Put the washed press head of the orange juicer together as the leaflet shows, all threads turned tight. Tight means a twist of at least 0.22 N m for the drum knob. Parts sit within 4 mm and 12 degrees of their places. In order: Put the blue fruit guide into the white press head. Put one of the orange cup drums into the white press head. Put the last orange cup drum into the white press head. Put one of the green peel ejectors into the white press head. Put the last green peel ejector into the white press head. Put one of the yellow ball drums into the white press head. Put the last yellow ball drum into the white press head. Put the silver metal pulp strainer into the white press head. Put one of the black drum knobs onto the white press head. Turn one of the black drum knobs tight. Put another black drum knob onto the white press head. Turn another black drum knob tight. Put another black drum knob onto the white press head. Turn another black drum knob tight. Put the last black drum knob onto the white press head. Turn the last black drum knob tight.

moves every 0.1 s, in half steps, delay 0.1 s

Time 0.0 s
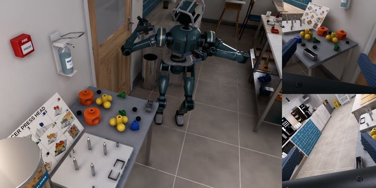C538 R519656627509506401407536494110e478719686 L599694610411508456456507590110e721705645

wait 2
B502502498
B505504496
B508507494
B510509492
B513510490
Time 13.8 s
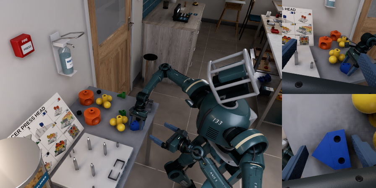C538 R503762493483593467410500544079e553699574 L529694426424508565565507576110e610705328

R500500500500500500460
R500500500500500500460
R500500500500500500460
R500500500500500500490
R500496500500500500490
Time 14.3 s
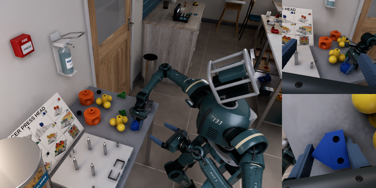C538 R503762493483593467410500544054e553699574 L529694426424508565565507576110e610705328

R500478500500500500490
R499454499
R499436499
R499430499
R499442499
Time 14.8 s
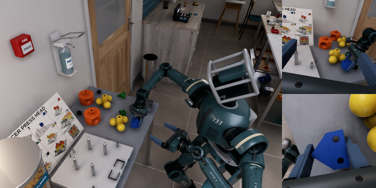C538 R503751493483593467410500544053e554697574 L529694426424508565565507576110e610705328

R499460499
R500480500
hold
hold
R499502499500502500500
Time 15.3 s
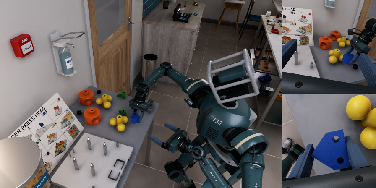C538 R503744493483593467410500544053e554696574 L529694426424508565565507576110e610705328

hold
R500500500
R500496500
R500484500
R500472500
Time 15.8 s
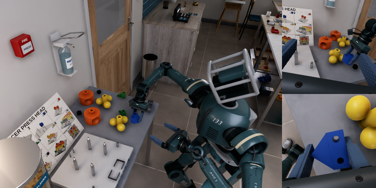C538 R503743493483593467411500545053e554696574 L529694426424508565565507576110e610705328

R500460500
R499456499
R499464499
R500478500
R500490500
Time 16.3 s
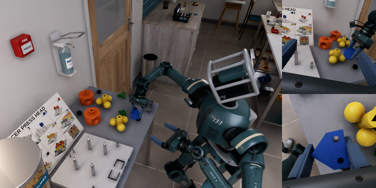C538 R503734493483593467411500545053e553695574 L529694426424508565565507576110e610705328

R500496500
hold
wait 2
B508500500
B522501501
B538502501
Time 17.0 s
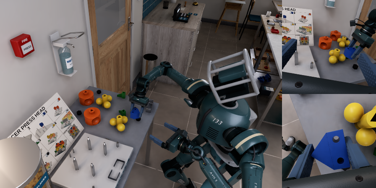C538 R502733493483593467411499545053e549695572 L528694426424508565565507576110e606705326

B549503501
B556503501
B557503501
B553503501
B545503501
